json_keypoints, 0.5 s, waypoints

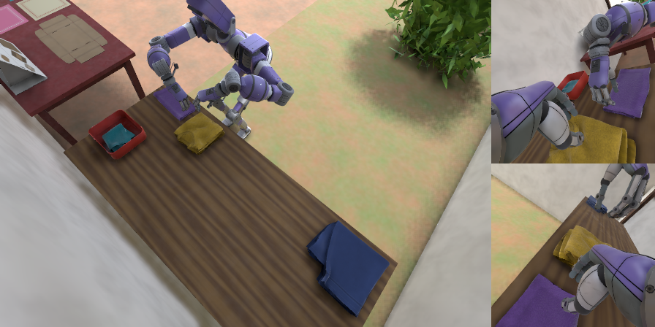R 527 97 78, -1 0 -100, 1 100 0, 39, tips 15 20 124, 21 74 125, 4 74 125, -13 75 122. L 505 259 192, 16 -13 -98, -76 61 -21, 32, tips 15 -24 124, 21 -70 125, 4 -71 125, -12 -71 122. Base. Camera 977 944 1196, -35 -28 -89, -70 71 6
{"right": {"points": [527.3, 97.3, 198.4, 526.3, 67.8, 78.3, 527.0, 127.1, 78.4], "thumb": [14.7, 19.6, 124.1], "index": [20.9, 73.8, 125.1], "middle": [4.0, 74.2, 125.4], "ring": [-12.5, 74.7, 121.6]}, "left": {"points": [485.7, 274.4, 309.5, 485.5, 274.6, 186.8, 525.0, 242.9, 197.6], "thumb": [15.0, -23.6, 124.1], "index": [21.0, -70.0, 125.4], "middle": [4.0, -70.5, 124.9], "ring": [-12.3, -70.5, 121.8]}, "base": [0.0, 0.0, 0.000]}

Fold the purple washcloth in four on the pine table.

{"right": {"points": [524.4, 112.2, 140.6, 524.2, 76.8, 22.2, 524.9, 136.3, 19.4], "thumb": [14.8, 19.4, 124.1], "middle": [4.0, 74.3, 125.4]}, "left": {"points": [485.8, 273.5, 309.5, 485.6, 273.9, 186.8, 525.0, 242.3, 197.5], "thumb": [14.9, -22.8, 124.0], "index": [21.1, -70.4, 125.1], "ring": [-12.2, -70.2, 122.0]}, "base": [0.1, 0.1, 0.000]}
